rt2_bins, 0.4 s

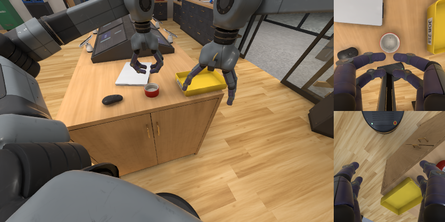R 529 76 183, 0 0 -100, 0 100 0, 151, tips 22 -87 176, 22 87 176, -22 87 176, -22 -87 176. L 567 381 163, 1 0 -100, 50 -87 0, 16, tips 22 17 156, 22 -18 156, -22 -18 156, -22 18 156. Camera 119 37 484, 59 32 -74, 47 -88 0

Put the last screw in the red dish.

0 128 128 128 128 128 128 0 128 128 128 128 128 128 128 128 128 128 128 128 125 126 137 128 128 128 229 128 128 128 128 128 128 128 128 128 128 128 128
